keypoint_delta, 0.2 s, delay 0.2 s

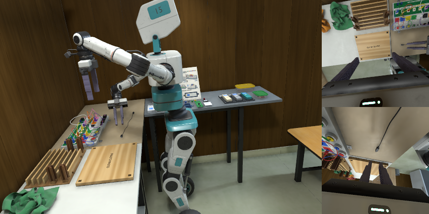R -332 586 1393, 8 71 -70, 99 0 12, 27. L -361 292 1099, 0 100 0, -5 0 100, 128. Base. Camera 1481, -4 34 94, 99 10 0

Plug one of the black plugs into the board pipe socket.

R504502513495500501495500498 B500500500
